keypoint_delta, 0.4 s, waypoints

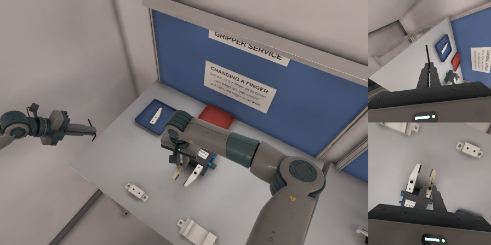R -16 827 398, 0 100 0, -92 0 38, 17. L -372 772 512, 60 71 38, 60 -71 38, 5. Base. Camera 906, -1 81 58, 100 1 0

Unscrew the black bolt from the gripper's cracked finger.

R500500500469500477528500523 L500500500497503498503496502 B500500500
